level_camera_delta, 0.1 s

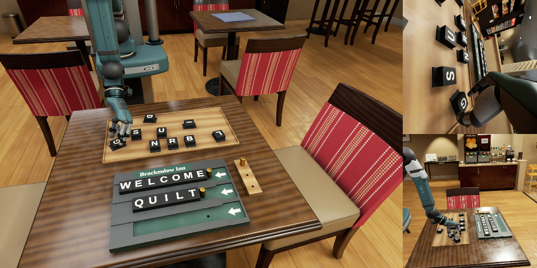R -287 536 646, -36 86 -36, 70 0 -71, 27, tips 15 18 124, 15 76 125, 6 44 74. Camera 1328, 1 62 78, 100 -1 0

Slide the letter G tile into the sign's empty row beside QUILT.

R500505500500500500495t500504500i500496500m500500500
